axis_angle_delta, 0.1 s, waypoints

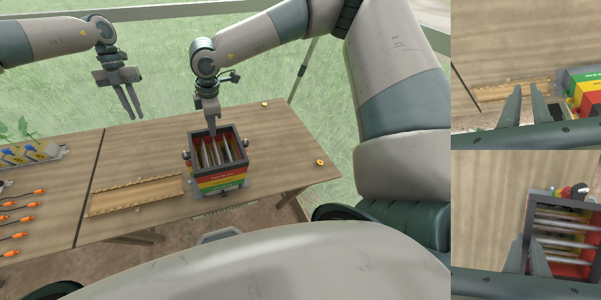R 512 -64 226, 0 0 -100, -100 0 0, 13. L 641 207 251, -34 0 -94, 0 -100 0, 19. Base. Camera 127 -17 657, 55 -14 -82, -25 -97 0

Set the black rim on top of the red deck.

right position: 0.0 0.0 0.1; rotation: -0.45 -0.89 0.05 0.2; gripper: 0.0
left position: 0.0 0.1 0.0; rotation: 0.41 -0.14 0.90 0.7
base: 0.0 0.0 0.0
